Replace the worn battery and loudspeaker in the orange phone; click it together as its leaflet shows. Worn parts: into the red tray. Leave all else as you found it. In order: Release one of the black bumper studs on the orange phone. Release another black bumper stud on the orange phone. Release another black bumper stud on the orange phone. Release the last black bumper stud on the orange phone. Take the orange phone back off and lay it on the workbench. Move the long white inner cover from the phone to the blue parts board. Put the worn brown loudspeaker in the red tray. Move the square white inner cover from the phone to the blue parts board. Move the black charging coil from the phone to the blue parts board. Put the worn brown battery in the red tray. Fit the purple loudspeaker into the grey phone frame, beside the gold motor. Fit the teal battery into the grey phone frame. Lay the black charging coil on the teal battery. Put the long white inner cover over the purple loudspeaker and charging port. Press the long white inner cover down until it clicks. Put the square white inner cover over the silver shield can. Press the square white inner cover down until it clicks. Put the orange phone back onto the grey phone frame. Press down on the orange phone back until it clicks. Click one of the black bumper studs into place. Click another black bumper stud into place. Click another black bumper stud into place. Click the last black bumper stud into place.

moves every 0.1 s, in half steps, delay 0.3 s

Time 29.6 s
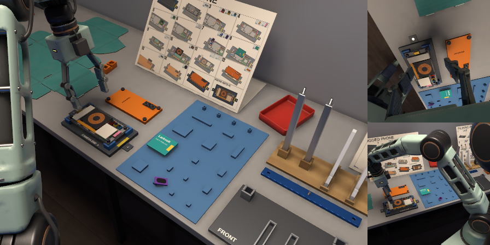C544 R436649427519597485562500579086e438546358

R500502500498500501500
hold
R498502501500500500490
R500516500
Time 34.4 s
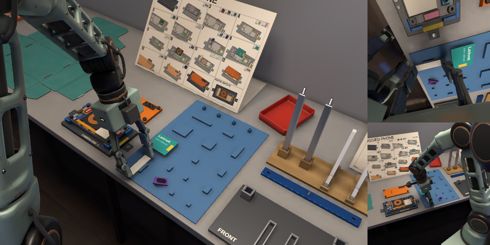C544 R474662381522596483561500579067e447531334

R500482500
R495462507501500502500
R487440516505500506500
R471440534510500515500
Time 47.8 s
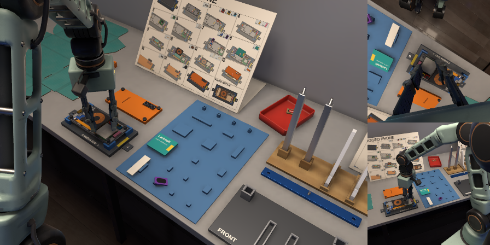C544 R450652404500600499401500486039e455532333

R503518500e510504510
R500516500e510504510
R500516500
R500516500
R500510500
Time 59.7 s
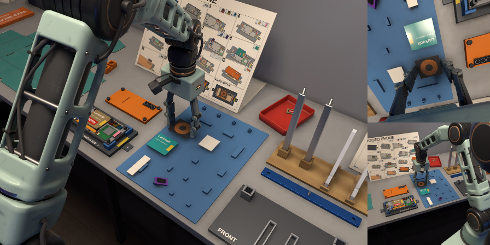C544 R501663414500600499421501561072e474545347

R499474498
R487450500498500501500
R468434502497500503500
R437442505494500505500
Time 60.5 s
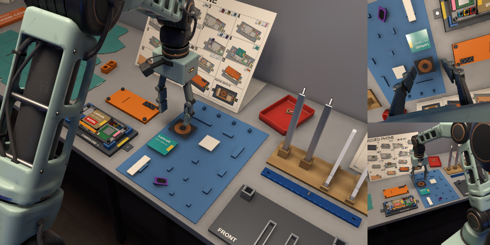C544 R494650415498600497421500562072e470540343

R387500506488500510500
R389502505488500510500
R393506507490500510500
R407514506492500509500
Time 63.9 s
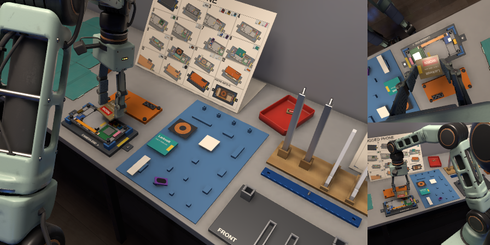C544 R457649419486598485435502576063e460542350

R625498502509550492500e536502487
R625500502511550494500
R627502501512552496500
R625500502513550497500
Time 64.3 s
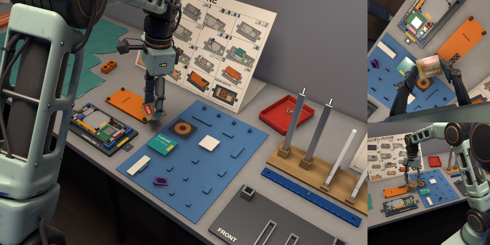C544 R485649419489599496470500596063e466541347

R628500502512550498500
R628500502513552500500
R623500506514552502500
R624500513515550503500
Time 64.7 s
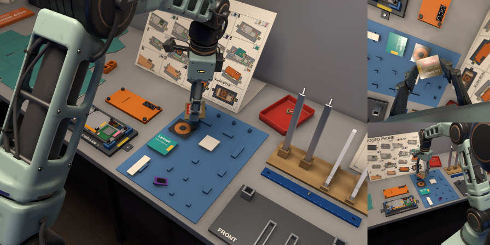C544 R513649419493599508509493599063e475544346

R626500522515550503500
R625500530515550506500
R619500535516550507500
R617504537516548507500
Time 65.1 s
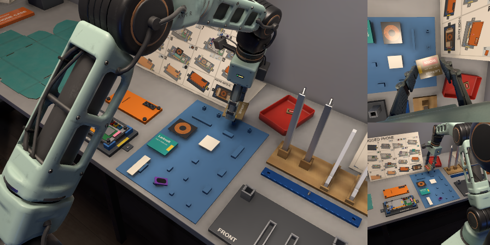C544 R541649420496598520547484587063e486551347

R602510534515542509500
R575522527512532506500
R545524518508520504500
R519512511
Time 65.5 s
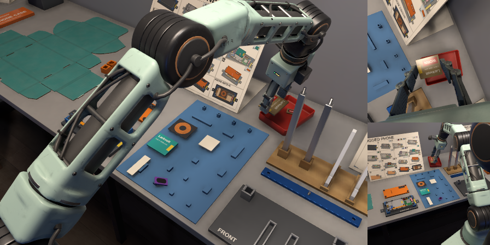C544 R568649427500595530577480561063e500568351

hold
hold
R497498500502500499500
hold
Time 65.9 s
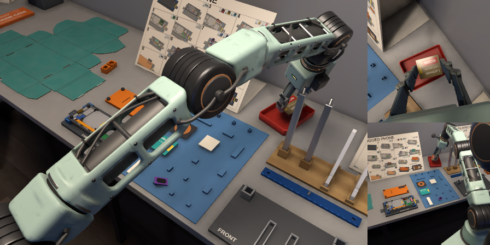C544 R579653431502593536587481546063e508581353

hold
hold
R500530500
R498556501
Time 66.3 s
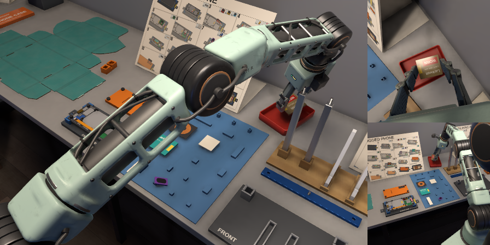C544 R579653431503593536586480546063e507580352

R500550503
R500522500
R499504498
hold
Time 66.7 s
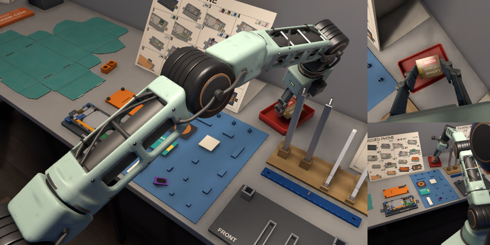C544 R579659431502593536586480546063e508581353

hold
R500502500500500500510
R500502500500500500508
hold
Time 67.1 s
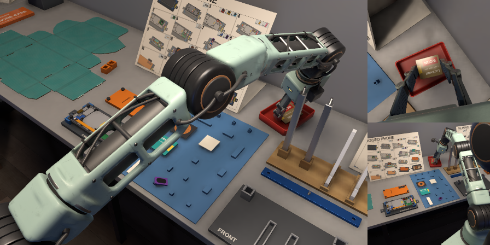C544 R579662431503593536586480546063e508582353

hold
R501496502
R501486502
R500472500
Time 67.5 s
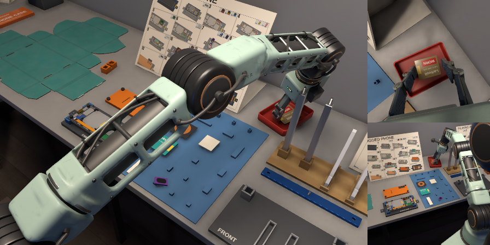C544 R579662431502593536586480546071e508582353

R500458500
R483454495498494501500
R457460485494486505500
R426472475492476509500
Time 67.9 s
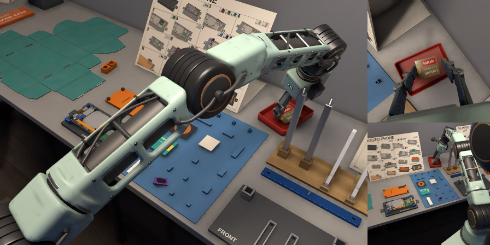C544 R579659431502593536586480546071e508581353

R397488468490468513500
R381496465490462516500
R377500463491460518500
R379500459492460519500
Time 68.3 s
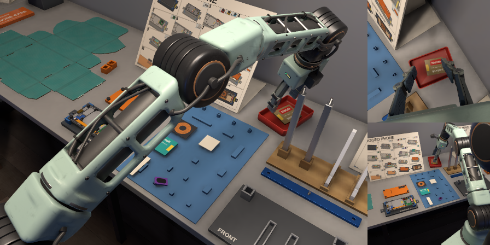C544 R570651428496594533582484556071e504573351

R380500453494460521500
R387500442496458521500
R397502426498458522500
R408500412500460523500
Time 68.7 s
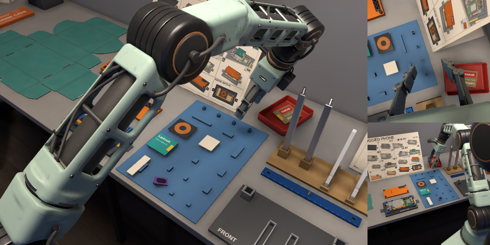C544 R543650420476594524563496577071e496560348

R418500404503462526500e503474456
R422500396504462527500e508478455
R426500395506464526500
R424502399507464528500
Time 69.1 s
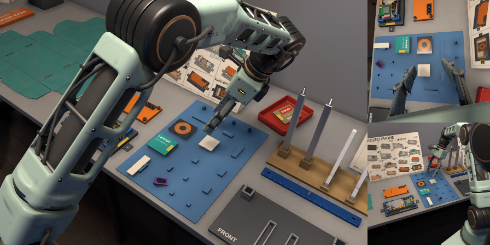C544 R520650405457589513537504593071e492551341

R424508399507466528500
R439522415507472525500
R459538443505482516500
R478538469502490509500
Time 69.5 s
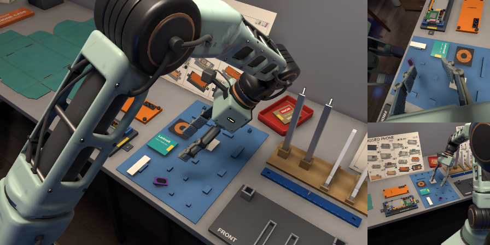C544 R503650383439579504510503599071e492546331

R491520489
hold
hold
R500500500
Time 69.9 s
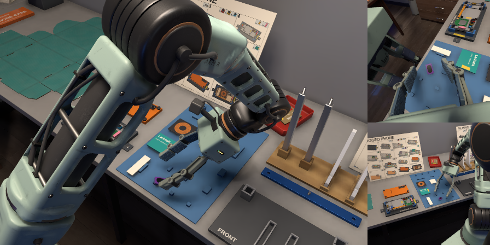C544 R493656369429570498495498600071e495546329

R500502500498498501460
R498504501497498500460
R498506501497498500460
R497506500497498500464
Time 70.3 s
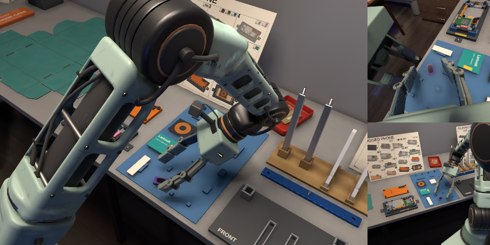C544 R492657369429570497494499600071e495547329

R497506500
R497506500
R496512498
R494522499
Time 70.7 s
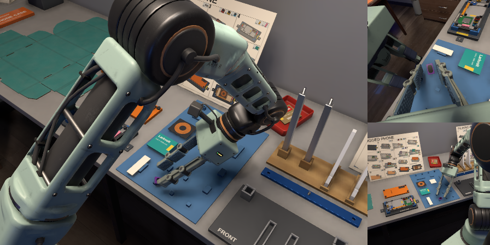C544 R492658369429570494493501600030e496548330

R493522501
hold
hold
hold
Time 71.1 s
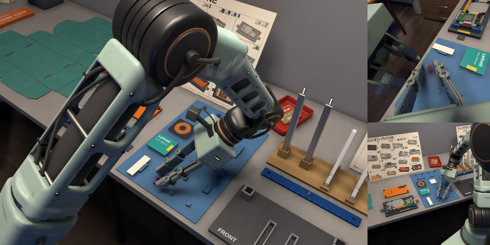C544 R491661369429570494493501600027e496549331

hold
R500500500500500500487
hold
hold
hold
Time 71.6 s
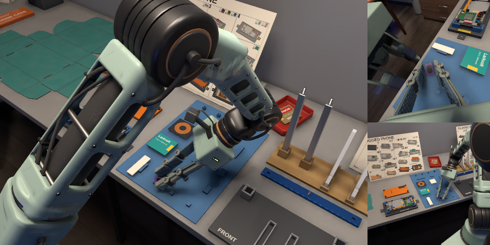C544 R491662369429570494493501600027e497549331

R500500500500500500491
hold
R502498499
R506486501
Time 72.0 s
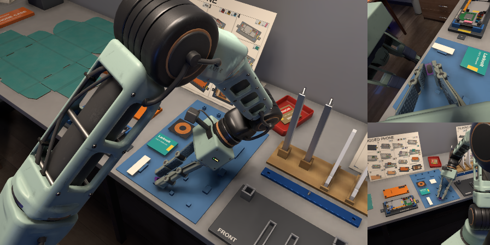C544 R491662369429570494493501600019e497549331

R507468502
R493450513502496499500
R473440527502488496500
R443454554502476493500
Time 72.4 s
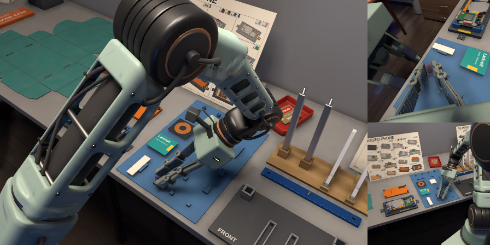C544 R491661369429570494493501600019e496549331

R419476578502466490500
R408492590504464489500
R406498591507464489500
R408500590508464491500e468518556
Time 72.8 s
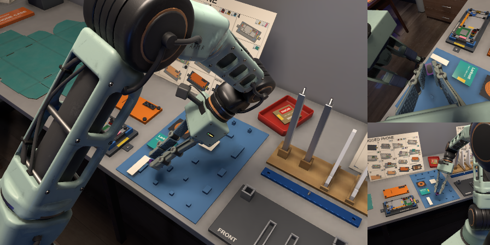C544 R485650376432573489483500599019e489544332

R406500591510464490500e468524559
R408500590510464490500
R405500589511464491500
R409502588512464493500
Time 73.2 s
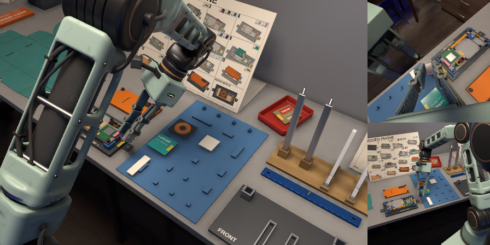C544 R466649396444578473456499590019e480546345

R413504586512464493500
R427514569511472494500
R451522547507482497500
R476516524504490499500
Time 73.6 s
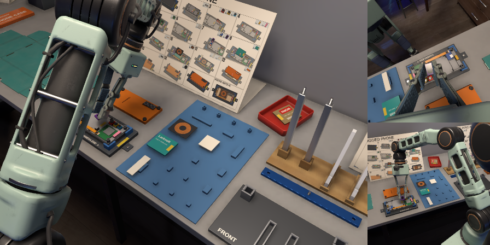C544 R446649416459584465432498573019e471554360

hold
hold
hold
hold
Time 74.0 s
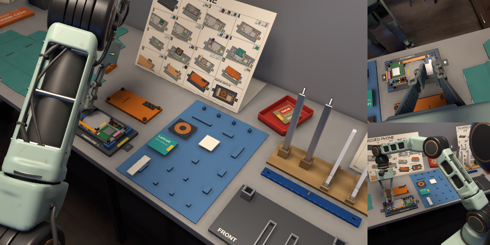C544 R434652427468587463421497561019e463563370

R500500500
R500508500
R500522503
R500528503
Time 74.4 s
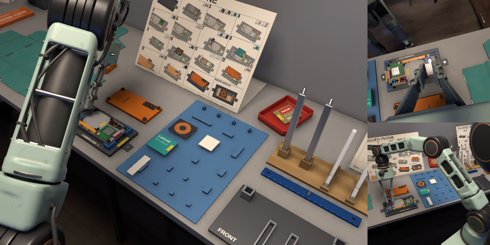C544 R434652427468587463421497561019e463562370

R498520501
R500510500
R500504500
hold
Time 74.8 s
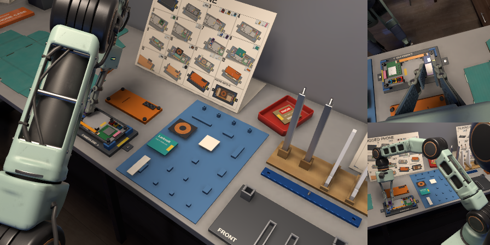C544 R434657428468587463421497561019e463564371

hold
R500502500495500497500
R500500500491500495500
R500500500
R503500500
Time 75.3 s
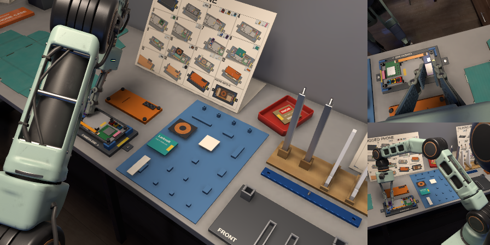C544 R434657428468587463421496561019e463564372

R503500500
R503502503
R501502502503500495500
R499502498508500494500
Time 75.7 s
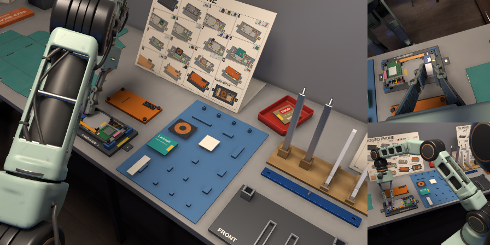C544 R434657428470587460421501561019e462567373

hold
hold
hold
R500502500500498500510
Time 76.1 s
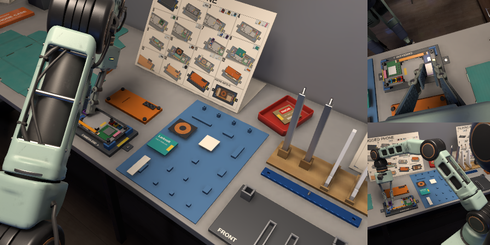C544 R434657428472588463421501561019e461565372

R500502500500498500506
hold
hold
R500496500
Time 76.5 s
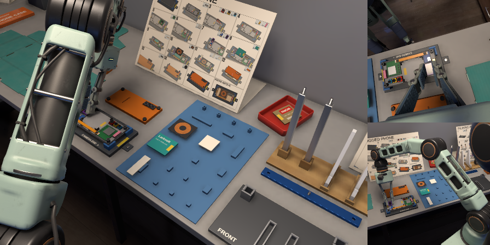C544 R434657428472589463421501561019e461564372

R500492500
R498486501
R498482501
R512478493503512497500
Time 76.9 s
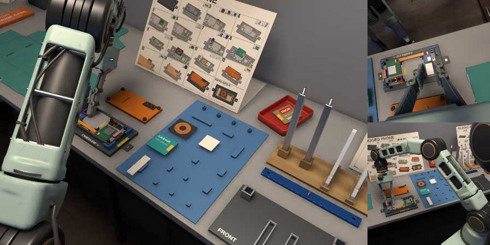C544 R434657428472589463420501561025e461564372

R536474481507530492500
R559478471510548490500
R572488465513560487500
R580496462510564484500
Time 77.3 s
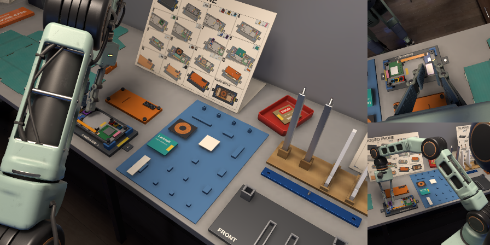C544 R435654427472589464423501563025e461561370

R578498460509564482500
R577500461506564482500
R581500460504564479500
R580500462501564479500
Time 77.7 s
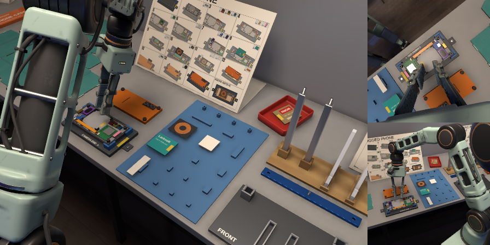C544 R450651420471594484456501590025e464545353

R578500460499564480500
R580502459496564480500
R579504457492564481500
R568516463492556483500
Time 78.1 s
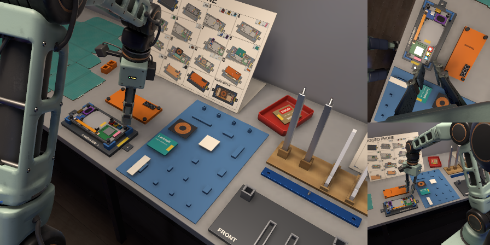C544 R467651411481598500504501600025e461536339

R556532473493544485500
R535534482492528491500
R513518494496512495500
hold
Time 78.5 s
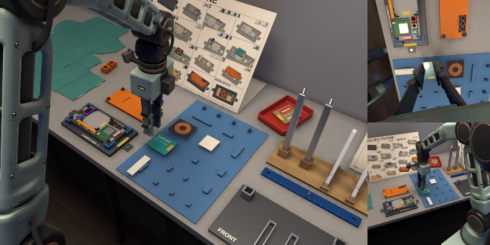C544 R484653402496600502550500587025e458533334

hold
hold
R502506499500502500540
R500512497
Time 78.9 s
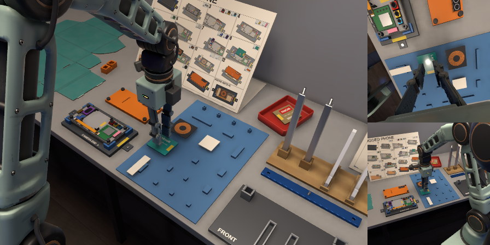C544 R488657399500600499561501579025e458534337

R500514497501502502500
R500514500
R500516500
R500516500
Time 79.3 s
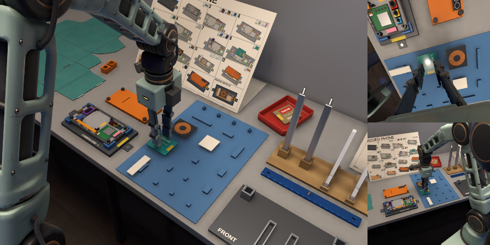C544 R488659399500600499561501579033e458534337

hold
R500502500
R500500500
hold
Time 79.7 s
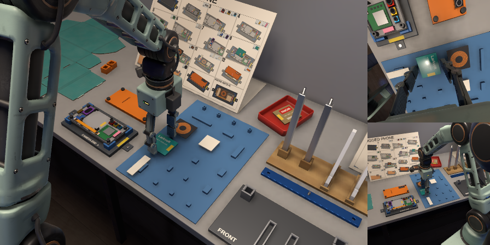C544 R488662399499600500562501579065e459535339

R500500500500500500486
hold
hold
hold
hold
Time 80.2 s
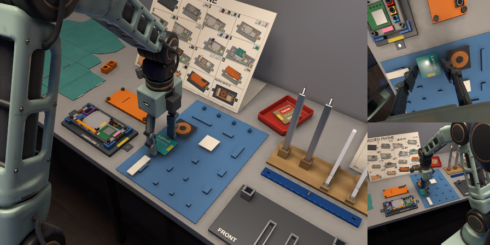C544 R488662399499600500562501579064e459535339

R500500500500500500493
R500498500500500500504
R500484500
R496468501
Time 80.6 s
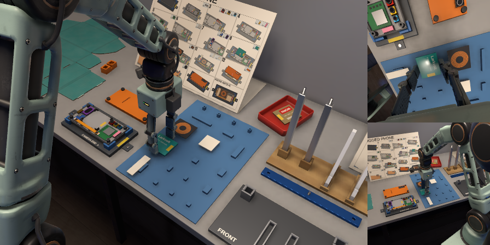C544 R488662399499600500562501579055e459535339

R478452508
R457444517
R429460529498500501500
R405482538500500503500e483500504
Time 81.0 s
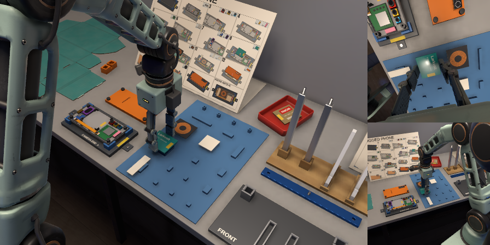C544 R488659399499600500562500579055e459534337

R393496543501500504500
R395498541501500504500
R395500541501500504500
R397502542501500504500
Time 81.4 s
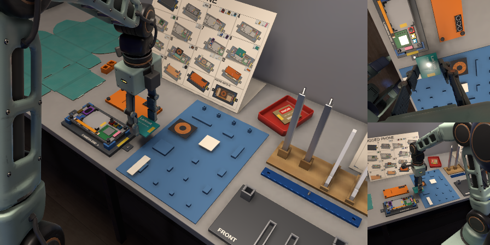C544 R473650405499600500562501579055e454532335

R412510535501500504500
R430516528
R461512516
hold
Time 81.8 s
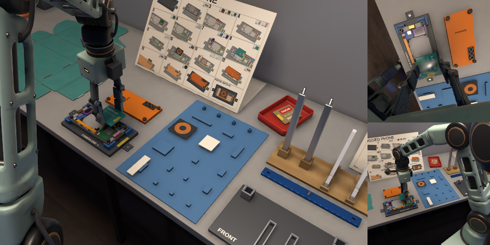C544 R451650414497600500562502579055e448534340

hold
hold
R502512499501500502500
R503522497
